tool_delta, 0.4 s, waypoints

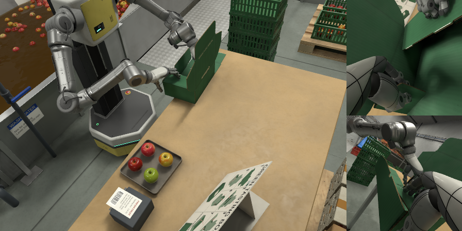R -118 937 1055, 32 92 21, 78 -38 50, 96, tips 10 -4 134, 25 109 136, 7 109 135, -11 108 131. L 80 960 1159, 36 93 -4, -27 15 95, 0, tips 17 -42 133, 26 -55 135, 5 -56 135, -11 -57 131. Base. Camera 1812, -7 75 66, 100 10 0

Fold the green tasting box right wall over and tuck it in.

R476507506492514470488t500509501i500495501m500495500r500494500 L502500504499501500500t492470486i494518491m501509495r500503499 B500500500
